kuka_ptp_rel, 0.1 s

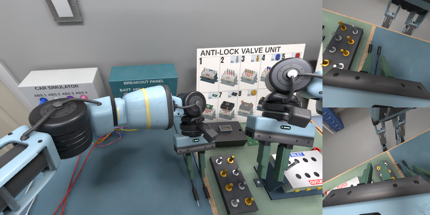R joints 123 55 -101 114 -50 100 -110, 326 -239 172, -66 11 -74, 17 99 0, 23. L joints 103 -5 -95 65 -59 89 -104, 372 -105 52, -66 -12 -74, -16 99 -1, 23. Torso joints 408. Base. Head 0 46. Camera 194 0 514, 70 0 -72, 0 -100 0

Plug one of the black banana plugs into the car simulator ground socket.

L: PTP_REL {A1 -0.40, A2 0.34, A3 -0.22, A4 1.31, A5 -0.35, A6 -0.82, A7 0.70}
